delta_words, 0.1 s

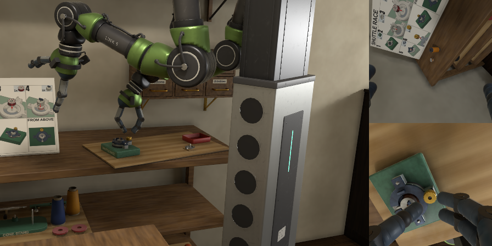R -190 414 1610, 0 100 0, 95 0 32, 17, tips 0 -18 146, 12 17 147, -12 17 147. L -388 202 1237, -61 64 46, 51 77 -39, 126, tips 0 75 145, 12 -74 147, -12 -74 147. Base. Camera 512, 1 23 97, 100 -5 0

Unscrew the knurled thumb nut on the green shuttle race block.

R down 5 away 1 tipaway 0 open 1t500500500i500500500m500500500 L right 0i500500500m500500500 B500500500
